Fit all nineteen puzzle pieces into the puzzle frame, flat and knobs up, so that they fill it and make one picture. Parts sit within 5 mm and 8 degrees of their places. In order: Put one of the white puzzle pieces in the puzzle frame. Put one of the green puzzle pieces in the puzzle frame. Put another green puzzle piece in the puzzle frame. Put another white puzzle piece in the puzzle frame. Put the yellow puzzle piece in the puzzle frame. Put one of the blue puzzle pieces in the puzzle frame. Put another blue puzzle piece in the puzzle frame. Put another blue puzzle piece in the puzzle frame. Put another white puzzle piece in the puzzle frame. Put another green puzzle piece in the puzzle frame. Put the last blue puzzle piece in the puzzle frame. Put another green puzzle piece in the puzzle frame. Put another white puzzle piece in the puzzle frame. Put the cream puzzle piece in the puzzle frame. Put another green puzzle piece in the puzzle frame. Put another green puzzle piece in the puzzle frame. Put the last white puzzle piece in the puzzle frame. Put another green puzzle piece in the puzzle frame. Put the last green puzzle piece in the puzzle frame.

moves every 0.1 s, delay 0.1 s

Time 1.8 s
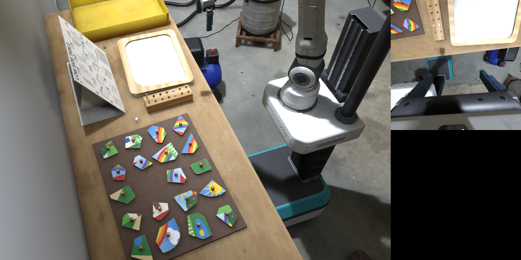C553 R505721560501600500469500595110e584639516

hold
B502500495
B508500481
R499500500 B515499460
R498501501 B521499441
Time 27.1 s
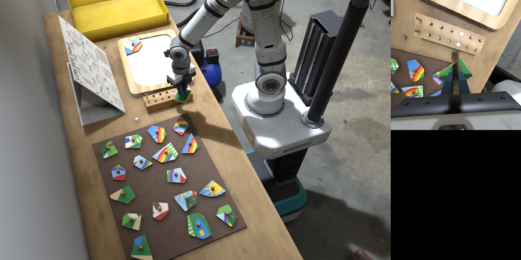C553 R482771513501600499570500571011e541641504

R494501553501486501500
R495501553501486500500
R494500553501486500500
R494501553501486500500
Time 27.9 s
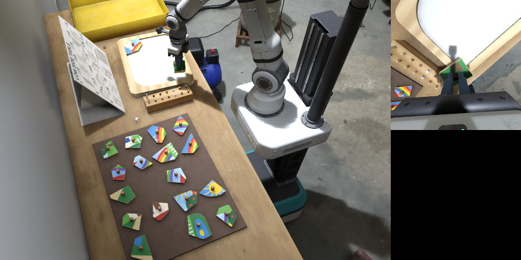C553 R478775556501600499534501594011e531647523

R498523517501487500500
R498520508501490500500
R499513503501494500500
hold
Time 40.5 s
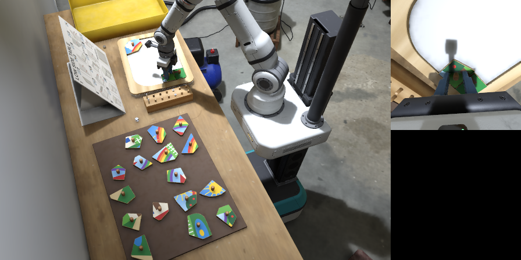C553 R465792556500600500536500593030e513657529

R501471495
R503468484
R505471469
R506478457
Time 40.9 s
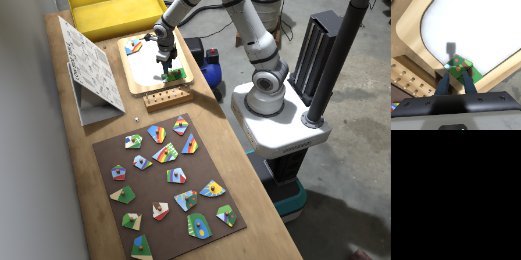C553 R465781553500600500536500593030e520652524

R507488450
R508496447
R508500446
R508500446
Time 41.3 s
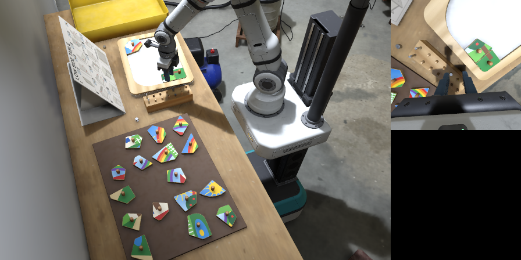C553 R468775529500600500536500593030e528646510

R508500446
R508501446
R508500446
R508500446
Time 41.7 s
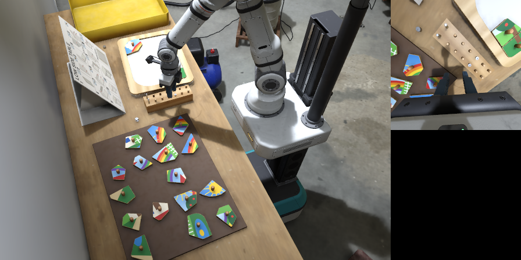C553 R472775506500600501536499593030e531644501

R508500446
R508500446
R508500446
R508500446
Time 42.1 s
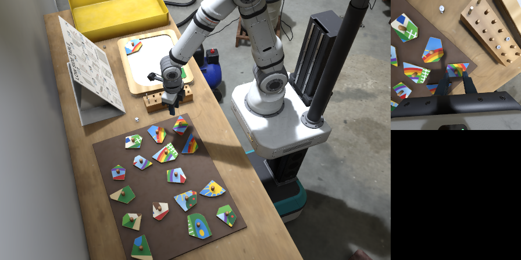C553 R475775482500600501536499593030e533644492

R507501446
R507501446
R508500445
R508500445
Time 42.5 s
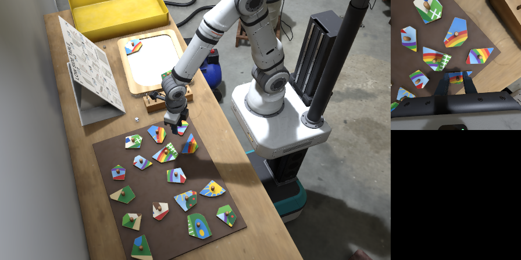C553 R477775462500600501536499593030e533645485

R508500445499499500500
R508500446
R508500446
R507500445
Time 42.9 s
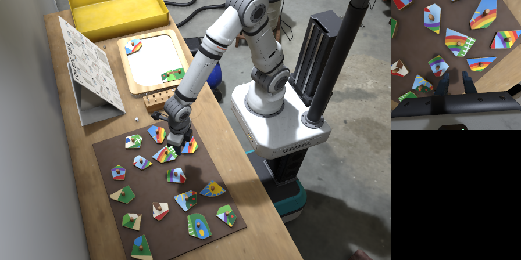C553 R481775435500600501535499594030e532648472

R507501445
R507504447
R508510450
R506518459
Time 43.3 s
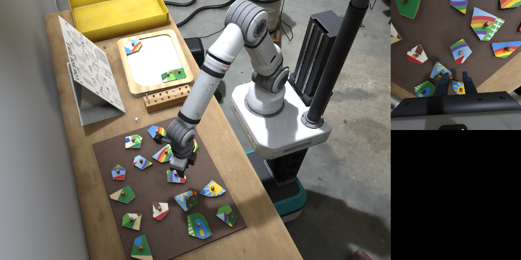C553 R484776412500600501535500594030e530654460

R504525472
R502525484
R500520493
R500513498
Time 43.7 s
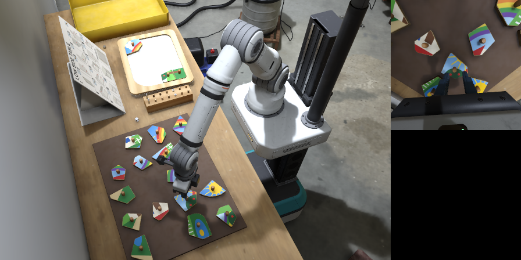C553 R486785402500600501535500594030e527659452

R500506500
hold
hold
R500507500
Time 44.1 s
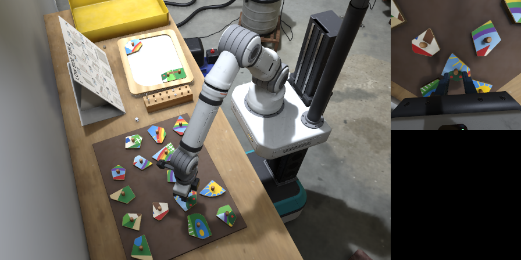C553 R486788401500600500535500594030e526661450

R500515500500500499500
R500517500
R500513500
R500507500
